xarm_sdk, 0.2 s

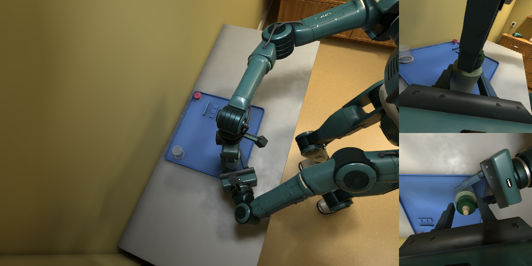R 567 -49 114, 1 1 -100, 39 92 1, 52. L 569 -53 63, -8 -97 -21, -100 8 0, 53. Base. Camera 648 237 886, 0 -44 -90, -96 26 -13
right.set_servo_cartesian([567.3, -49.2, 113.9, 179.4, 0.3, 157.2])
right.set_gripper_position(400)
left.set_servo_cartesian([568.7, -53.1, 63.5, -178.9, -77.6, -95.6])
left.set_gripper_position(409)
base.move(0.0, 0.0, 0.0)

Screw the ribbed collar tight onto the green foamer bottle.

right.set_servo_cartesian([568.2, -48.7, 113.9, 179.4, 0.3, 165.2])
right.set_gripper_position(253)
left.set_servo_cartesian([568.7, -52.9, 62.6, -179.2, -77.3, -95.4])
left.set_gripper_position(343)
base.move(0.1, 0.2, 0.0)
